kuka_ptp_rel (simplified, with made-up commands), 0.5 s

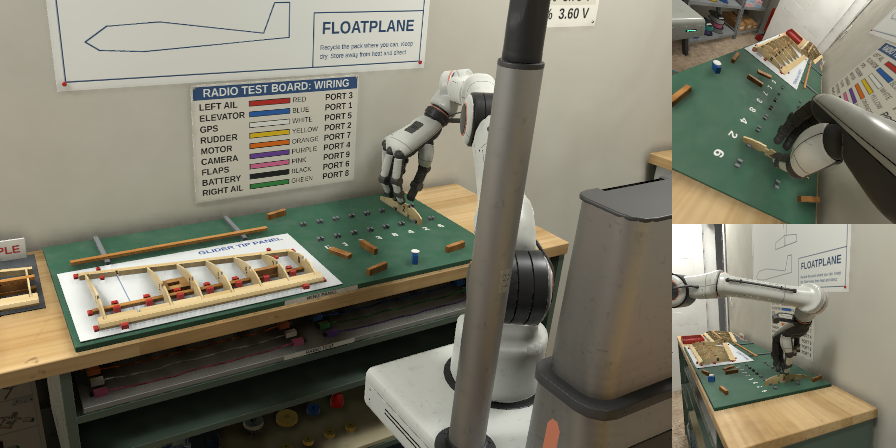R joints 29 51 48 -10 126 -164, 659 -206 67, 0 5 -100, -1 100 5, 15, tips 22 49 177, 34 85 178, 9 85 178, -14 57 94, -30 55 85. Torso joints 427. Camera -654 720 669, 80 -45 -40, -47 -88 4

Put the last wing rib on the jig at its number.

PTP_REL {A1 -0.11, A2 -0.02, A3 2.74, A4 2.03, A5 -4.47, A6 0.99}
